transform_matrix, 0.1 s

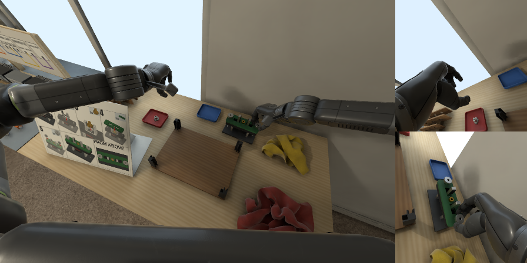R 471 -241 99, 0 0 -100, 93 38 0, 19, tips 15 30 124, 24 63 126, 6 64 125, -9 41 64, -21 39 58. L 515 129 252, 35 -6 -93, -91 21 -36, 26, tips 15 -18 125, 15 -75 126, 6 -43 74, -10 -40 66, -21 -39 60. Base. Head 2 55. Camera 69 2 627, 56 2 -83, 4 -100 0
right matrix: -0.378 0.926 0.001 0.471 0.926 0.378 -0.004 -0.241 -0.004 0.000 -1.000 0.099; gripper: 0.019; thumb: 0.015 0.030 0.124; index: 0.024 0.063 0.126; middle: 0.006 0.064 0.125; ring: -0.009 0.041 0.064; little: -0.021 0.039 0.058
left matrix: -0.218 -0.909 0.355 0.515 -0.976 0.208 -0.065 0.129 -0.015 -0.360 -0.933 0.252; gripper: 0.026; thumb: 0.015 -0.018 0.125; index: 0.015 -0.075 0.126; middle: 0.006 -0.043 0.074; ring: -0.010 -0.040 0.066; little: -0.021 -0.039 0.060
base: 0.000 0.000 0.000
head: 0.036 0.961

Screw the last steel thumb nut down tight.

right matrix: -0.323 0.946 0.001 0.471 0.946 0.323 -0.002 -0.242 -0.003 0.000 -1.000 0.099; gripper: 0.004; thumb: 0.016 0.041 0.121; index: 0.023 0.056 0.124; middle: 0.006 0.060 0.123; ring: -0.010 0.041 0.061; little: -0.020 0.040 0.055
left matrix: -0.217 -0.909 0.355 0.515 -0.976 0.208 -0.065 0.129 -0.014 -0.361 -0.932 0.252; middle: 0.006 -0.043 0.073; ring: -0.010 -0.040 0.065
